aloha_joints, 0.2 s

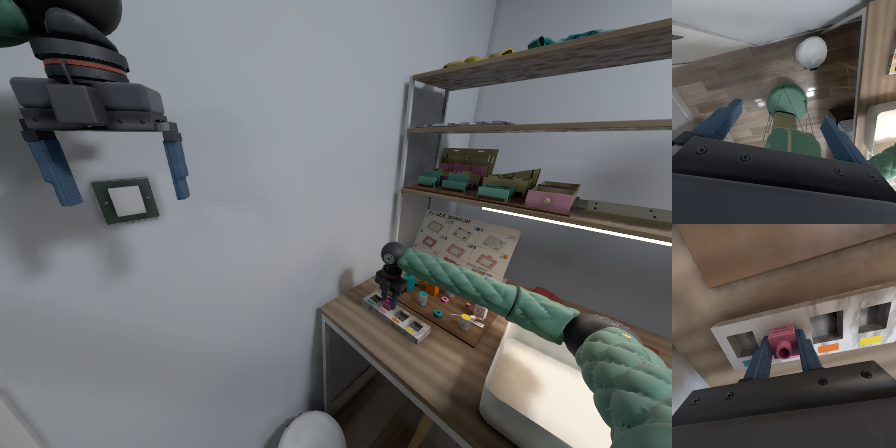R joints 55 58 -56 102 73 -96 105, 758 -409 46, 0 0 -100, -92 -39 0, 33. L joints 130 48 -85 120 -49 104 -101, 498 153 563, 0 0 -100, 0 -100 0, 110. Torso joints 608. Base. Camera 150 -27 627, 90 -26 -35, -27 -96 0
[2.265, 0.834, -1.492, 2.101, -0.855, 1.816, -1.763, 1.00, 0.952, 1.013, -0.973, 1.786, 1.272, -1.682, 1.832, 0.30, 0.608, 0.000, 0.000, 0.000]

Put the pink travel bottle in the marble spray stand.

[2.265, 0.833, -1.492, 2.100, -0.855, 1.816, -1.763, 1.00, 0.949, 1.013, -0.974, 1.784, 1.272, -1.678, 1.831, 0.43, 0.608, 0.000, 0.000, 0.000]
